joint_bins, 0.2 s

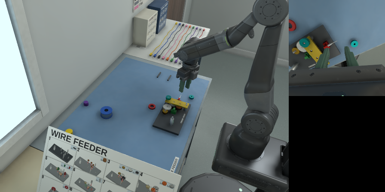R joints 12 22 107 0 51 12, 401 -139 951, 0 0 -100, -41 -91 0, 38. Torso joints 440. Base. Camera 253 843 1688, 26 -72 -64, -92 -39 7

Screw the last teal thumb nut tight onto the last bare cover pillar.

139 129 132 129 123 54 88 128 128 128 128
